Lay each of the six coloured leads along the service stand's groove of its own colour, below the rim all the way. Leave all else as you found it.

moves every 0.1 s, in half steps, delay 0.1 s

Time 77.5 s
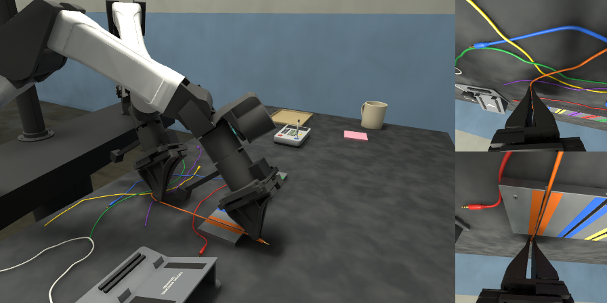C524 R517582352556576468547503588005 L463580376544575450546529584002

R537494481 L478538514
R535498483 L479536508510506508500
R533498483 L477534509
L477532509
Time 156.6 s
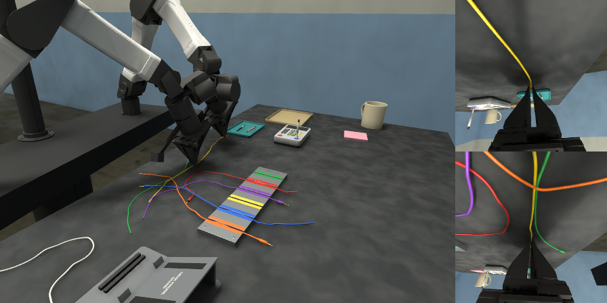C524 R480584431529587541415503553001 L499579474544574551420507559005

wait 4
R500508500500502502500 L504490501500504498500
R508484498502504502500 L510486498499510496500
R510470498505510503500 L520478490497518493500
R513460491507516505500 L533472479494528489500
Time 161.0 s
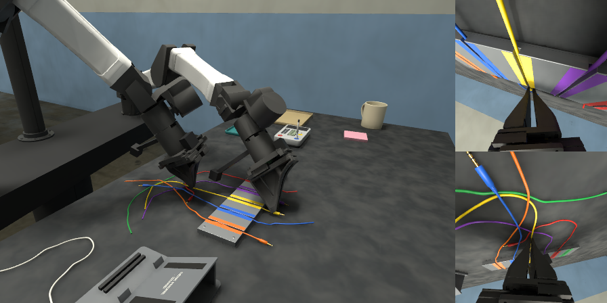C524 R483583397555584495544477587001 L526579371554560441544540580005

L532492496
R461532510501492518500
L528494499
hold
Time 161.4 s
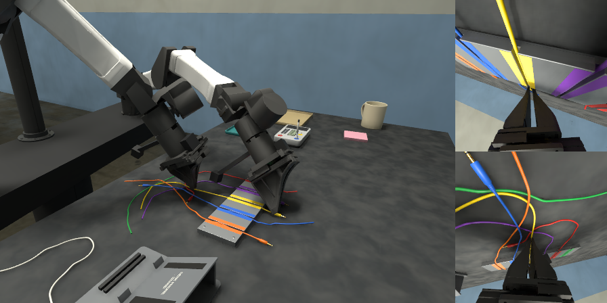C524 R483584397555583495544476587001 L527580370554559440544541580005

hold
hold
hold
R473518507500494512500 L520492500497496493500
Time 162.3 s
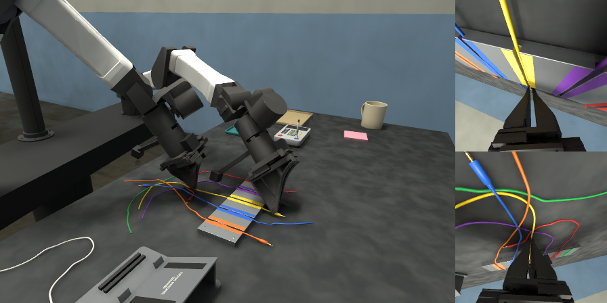C524 R484584397556583494544476586006 L527579370554560440544541580007

hold
hold
L507502507502498500500
hold
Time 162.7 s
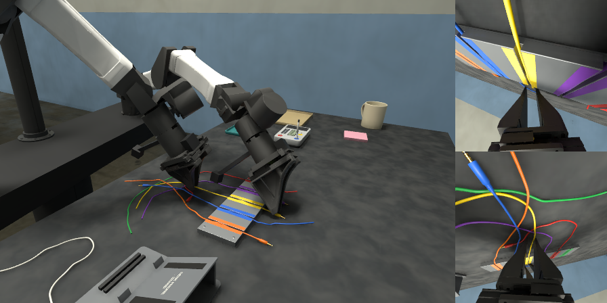C524 R484584397556583495544476586013 L527579369554558439545542579017

L507500507
hold
hold
R494486503500498502500 L504490509
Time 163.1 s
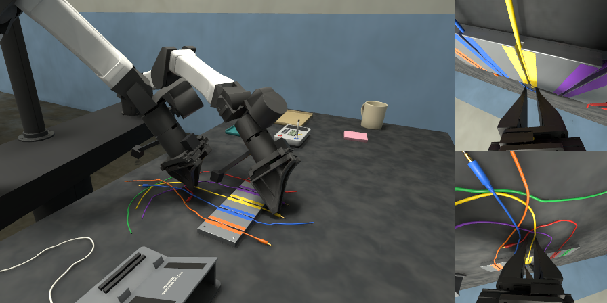C524 R484584397556583495544476586013 L527578369554558439544542579017

R499468504500498500500 L501478516502496500500
R498454500 L501468535505492503500
R501446496500494498500 L505456556504486509500
R504450489500488498500 L509458588505476517500
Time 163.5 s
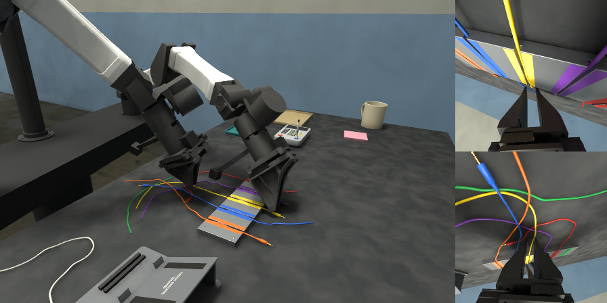C524 R483582397555584495544477587013 L526578371554560441543541580017

R505460483498484498500 L508466615509468523500
R503472473496482501500 L506480635510460529500
R500478469494476503500 L502488648510454531500
R497480472494468503500 L489496653509446535500
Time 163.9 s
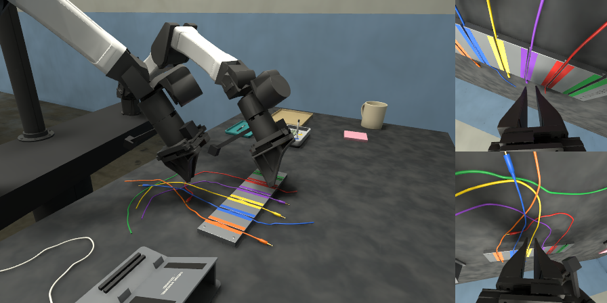C524 R482577393553585498536480591013 L527574392553572456520540589017

R493482477493462503500 L472496650509442535500
R489480484492452502500 L452492640507436535500
R482480491492440502508 L434488623508434533519
R477478507494428499500 L407490600508434531500
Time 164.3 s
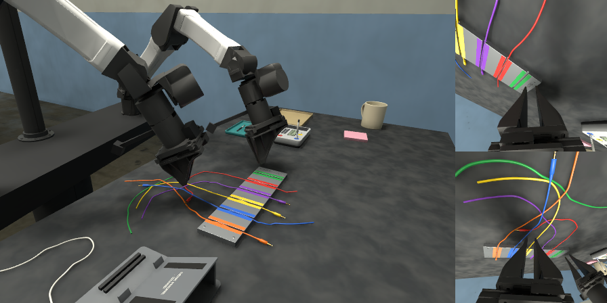C524 R480576388549587506513486598013 L523575421546587480475534591017

R470482522493420497500 L383492578509438527500
R466482535493414495500 L365496559512444522500
R462482546495410493500 L360496544515450515500
R461478561496408489500 L362496535516456509500
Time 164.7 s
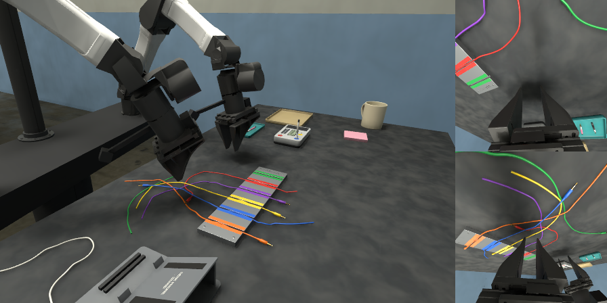C524 R475573392542587526461492592021 L502575436531595503435519573036

R466474566499410484500 L372494533517460505500
R471472563503420483500 L393492535516466499500
R478472553505434485500 L416494539514472497500
R485474538504454487500 L443494532509480496500
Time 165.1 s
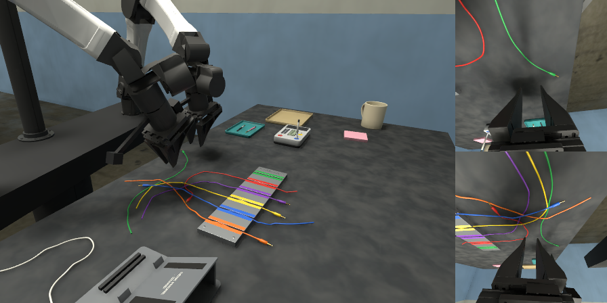C524 R469571403528585545416499555021 L477575442523595521416508554036

R493476526504470489500 L468494523507488495500
R499478516504484491500 L486494513503494495500
hold
hold
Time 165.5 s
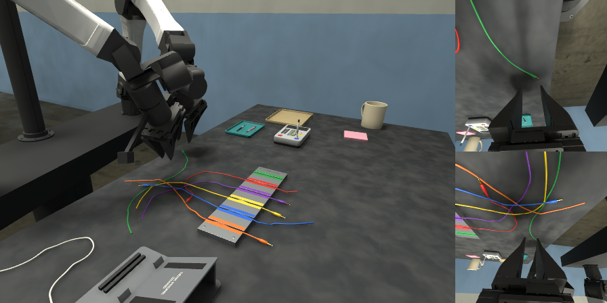C524 R467569407522583552406502535021 L469574446522594527411507546036

hold
R494512503500502500500 L498502502
R488536500499504504500 L498510500502502500500
R487556498497508505500 L494522501
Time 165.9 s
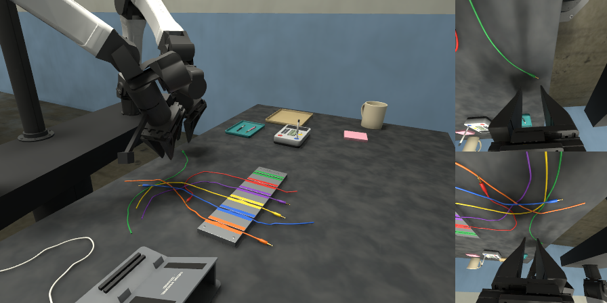C524 R466570408522583552407503535021 L469575447522594527411508546036

R491566498498510502500 L492536502504502501500
R491566498498508502500 L491544506
R489560498 L495542505504502501500
R494544499 L497534505
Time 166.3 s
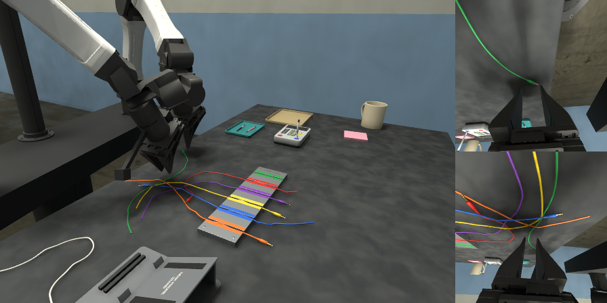C524 R465580407524583551408502540021 L468580447522594528412507547036

R496532499 L499526504
R496524499498502502500 L497520505
R493524497 L497518507
R493522497 L499516506
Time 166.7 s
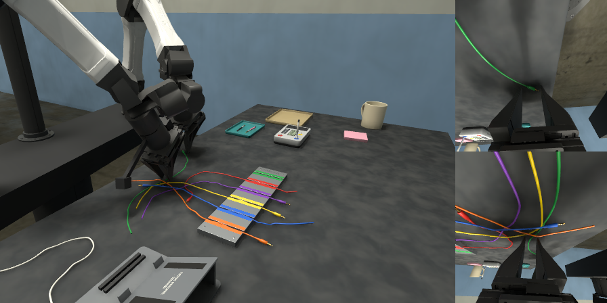C524 R465584408524583551409502541021 L467584447522594528412507547036

R494522499 L499516504
R495520497 L499516504
R493522497
R493524497 L497518505
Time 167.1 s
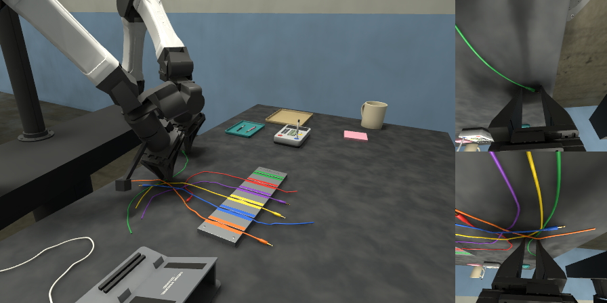C524 R465585407525583551409502541021 L468585447522594528412507547036

R493526497498500502497 L497518505502502502497
hold
R491526498497500505497 L495518505504502501497
hold
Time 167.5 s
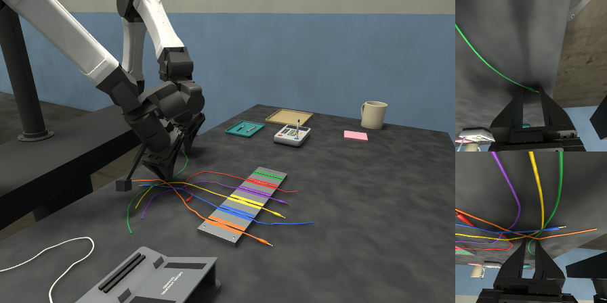C524 R466585408525582551409503541015 L468585446522594527412507547030

R489526496497500505497 L497518507504500501497
hold
R489526498497500505497 L497518507502500502497
hold
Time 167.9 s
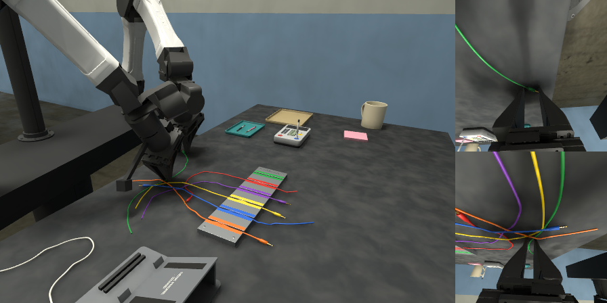C524 R466585408525582551409503541009 L468585447522594527412507547024

R489526496497500505497 L495518505504500501497
hold
R489526496497500505497 L497518507503500504497
hold
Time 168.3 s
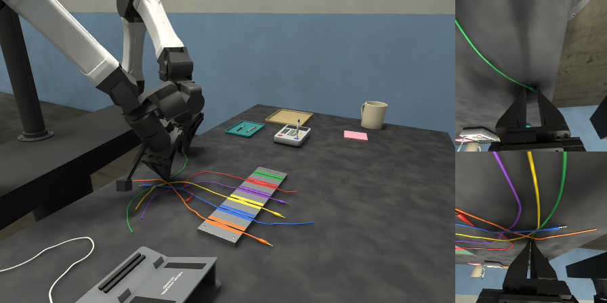C524 R466585408525582551409503541000 L468585447523593528412507547018

L494518503502500502497
hold
L497518505503500504497
hold
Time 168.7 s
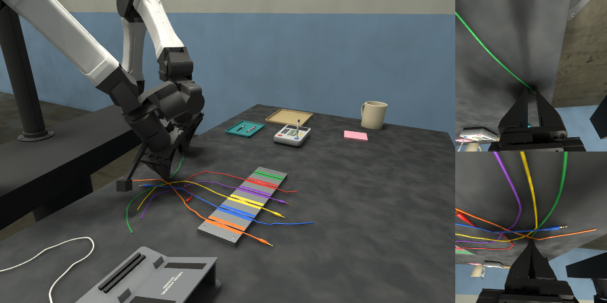C524 R466585408525582551409503541000 L468585447523593528412507547013

R489526496 L494518503502500502497
hold
L497518505502500502497
hold
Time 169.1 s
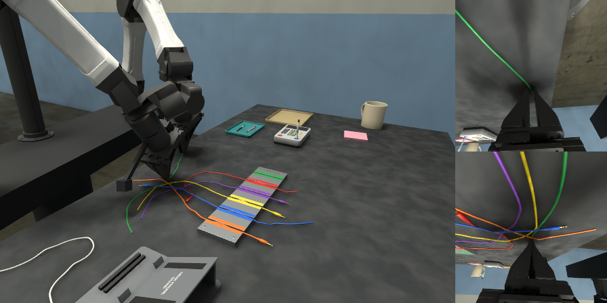C524 R466585408525582551409503541000 L468585447523593528412507547004

L497518505502500502500
hold
hold
hold
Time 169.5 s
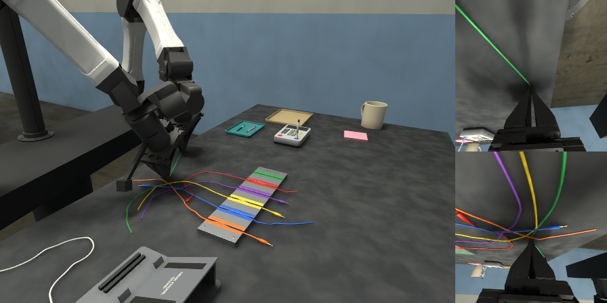C524 R466585408525582551409503541000 L468584447522593528412507547004

hold
hold
hold
L497520505502500502497
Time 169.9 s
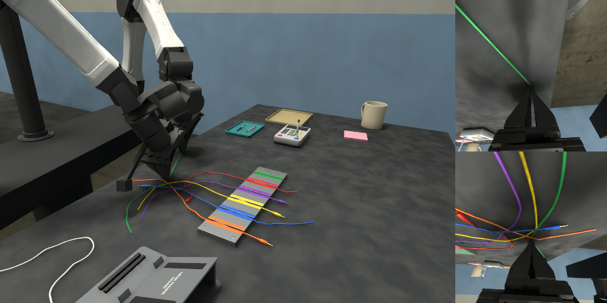C524 R466585408525582551409503541000 L468584447522593528412507547003

hold
hold
hold
L494518509
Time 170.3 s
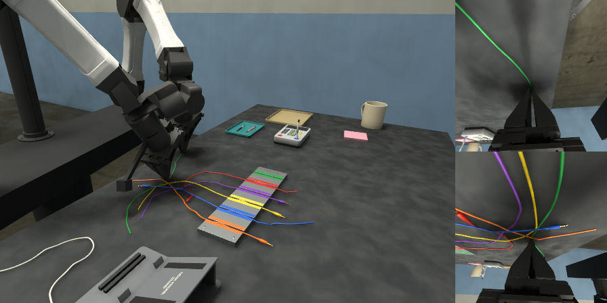C524 R466585408525582551409503541000 L468585446523593527412508547003

hold
R491516498 L495508507502500502500
R494504499498500502500 L499496506500500500508
R499498506501502504500 L510490510499502496500
R507496517502504508500 L521484516496504491500
R516494529504508511500 L540476525495508483508
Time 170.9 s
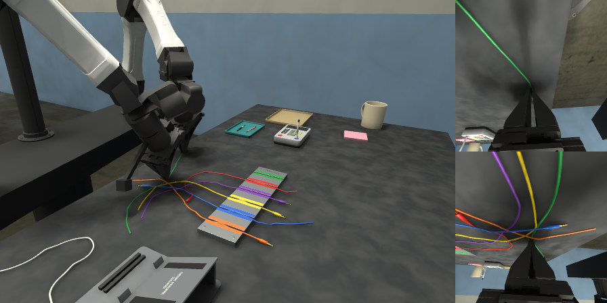C524 R466585408525582551409502541000 L469584447524593527413509548004

R524492538507510513500 L551472533493510475500
R519494535507510513500 L549476531495510476500
R514500528504508511500 L534484526497508482500
R503504518 L520490517498506490500
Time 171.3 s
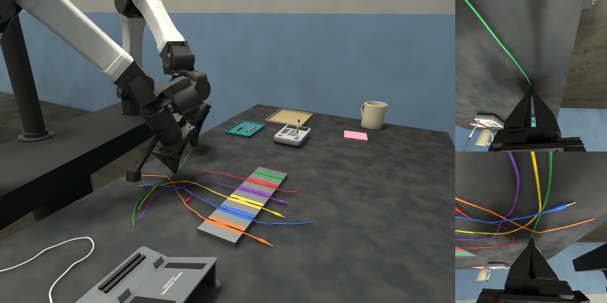C524 R470582414523582552412494547000 L477580452538590521418522552004

R500506510 L508494511499502494500
R497506507501500504500
hold
hold
R501504506502500502500 L509488502
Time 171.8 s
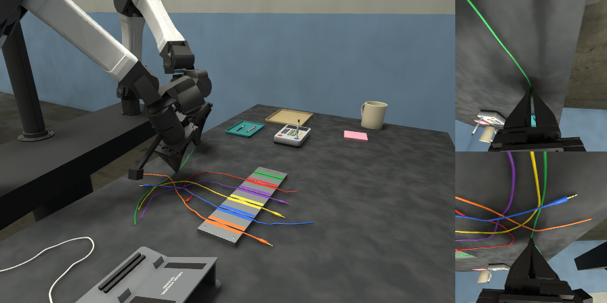C524 R471583415522582552413492548000 L479579454540589520419525553004

R505504507502502500500 L515480501501502496500
R508506511502508502500 L527472501501508496500
R511508512503514504500 L541466500503514495500
R516508517503524506500 L561468498505524495500
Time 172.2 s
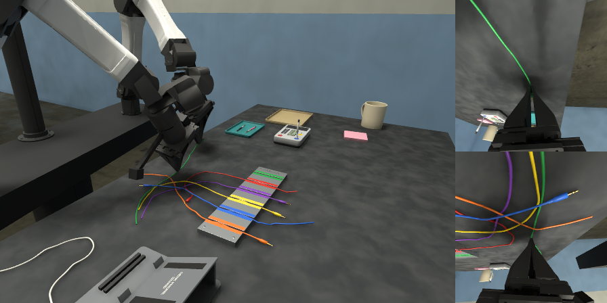C524 R472583416523582553414491551000 L481577454542589520421524557004

R523504522505534505500 L578478493507534497500
R529502525507544507500 L593488488511542496500
R533502524510552508500 L604490480513548493500
R537502523512554508500 L608488469513552491500
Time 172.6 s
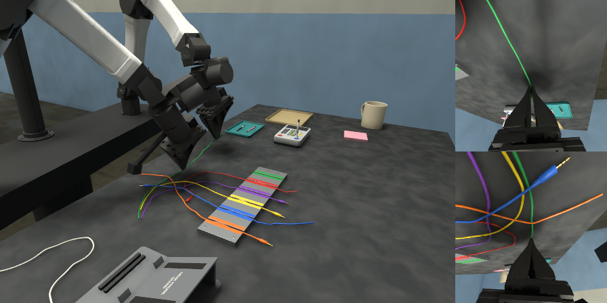C524 R474583419530581550427486566000 L494573453548587515435524572004

R537500521513554506500 L608490459511554492500
R538500519513554506500 L604496447510554490500
R540500517513554506500 L600500436508554488500
R543500514515554503500 L591502425508554488500
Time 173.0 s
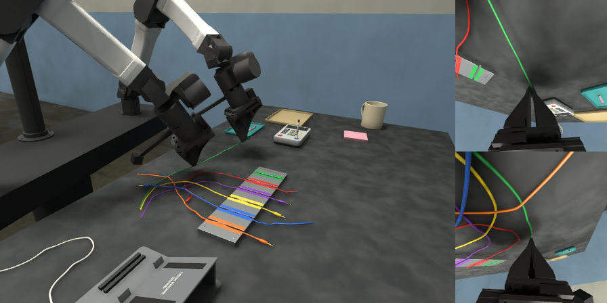C524 R481582423544579544456476587000 L514571445556583502467520592004

R543502512515556503500 L584504416506556489500
R547502511516556501500 L575506412506556489500
R549502513516556501500 L567508407506558487500
R545504514517554503500 L560510403503558485500
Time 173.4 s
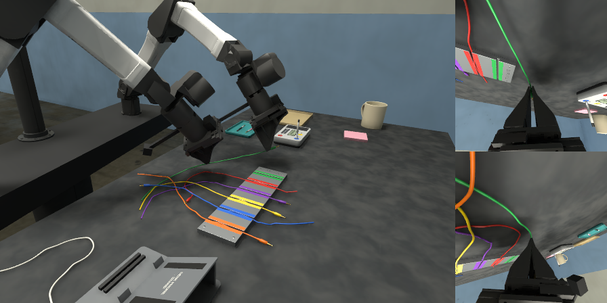C524 R491580425559575531495464593000 L531571427560578481510517598004

R540506517515552503500 L556510399501558484500
R530512517513548506500 L548512403501554484500
R520520517512542508500 L544508412499548482500
R505526513508530509500 L536508432499536486500
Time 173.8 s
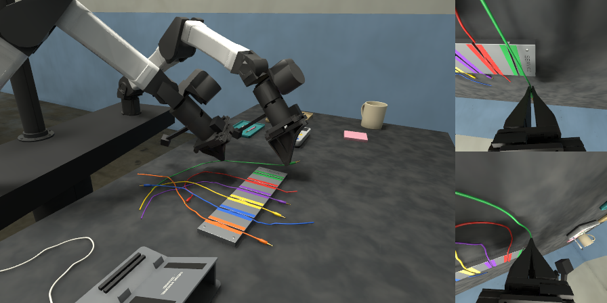C524 R501579427568571517527454585000 L541572408556571459547514587004

R492530514504518509500 L527506452500524488500
R483528518 L521504471498512492500
hold
hold
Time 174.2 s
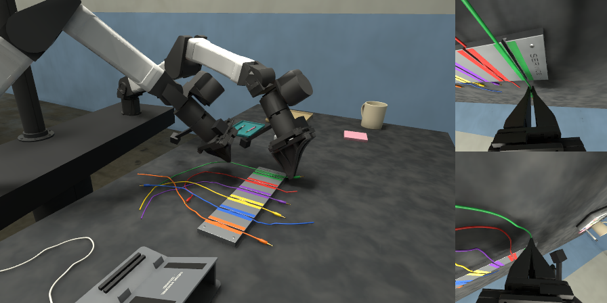C524 R504579426570571509539451578000 L543574401552570451560512579004

R477522517500494510500
hold
hold
L524474487493500487500
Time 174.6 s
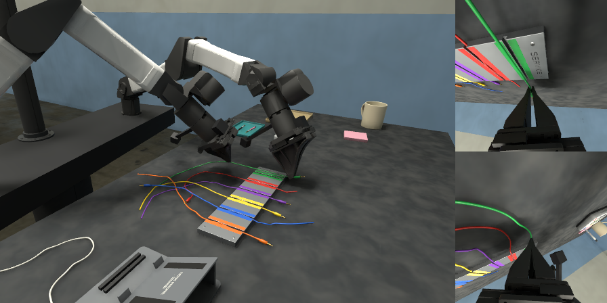C524 R504579426570570509539451578000 L542576402550572452559512580004

hold
R475524519
R471530518 L522486490494500489500
R466538515501492514500 L519498492494500491500
R464544513 L521502494
R463546511501490516500 L524504499496498489500
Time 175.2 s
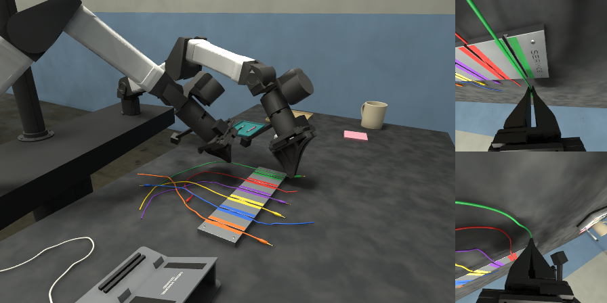C524 R504579426571570509539451578000 L542577402550572452560512579004

R465548511 L528500499
R466546513501490514500 L530500498
R470544514 L534492495493498487500
R472540516 L539488490491498485500
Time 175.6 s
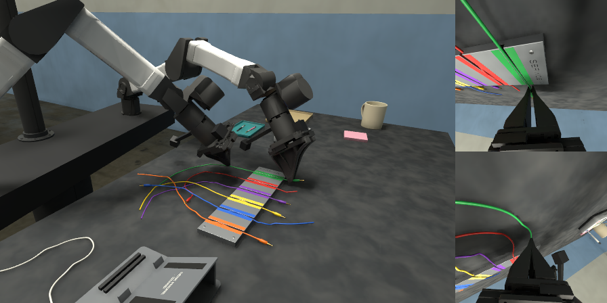C524 R503582426570571509539452578000 L542580402550572452560512579004

R477538517502490510500 L538490488
R481532520 L538492486
R480530520502490510500 L536488487
L532488488
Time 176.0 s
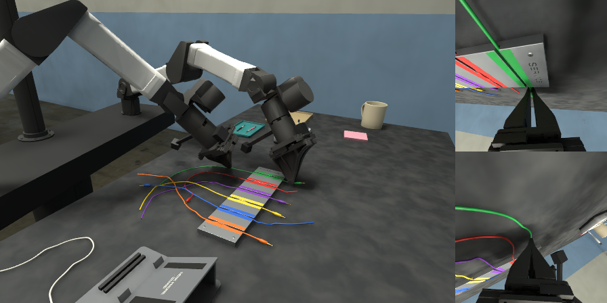C524 R505583426570570510538451578000 L543581401550572451560512579004

hold
R473528519
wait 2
R480518514502494508500 L521488494496498491500
R488510511501496506500 L514488497497498494500
R487510509 L514490499
R487510509501496506512 L512490498497498494512
R489508508501496504500 L510492500497500496500
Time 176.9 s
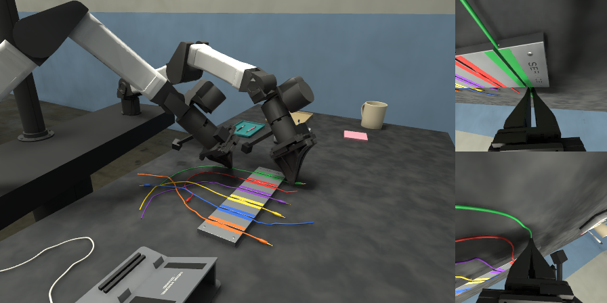C524 R505583425571570509539451578000 L543581401550572451560512579004

R491506506501498504500 L509496502
R489512498 L507496503500498498500
R488512500497498507500
hold
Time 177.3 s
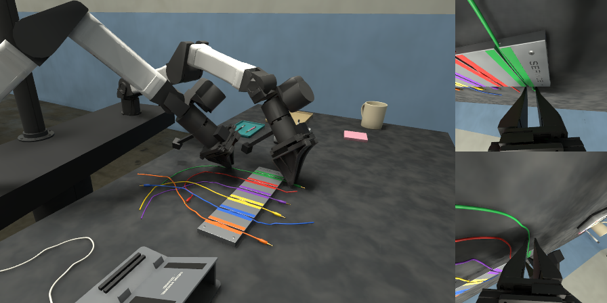C524 R506583426571569510538449577012 L543581400549571450560513579016

hold
hold
hold
L506498501502496498500
L504498499502494498500
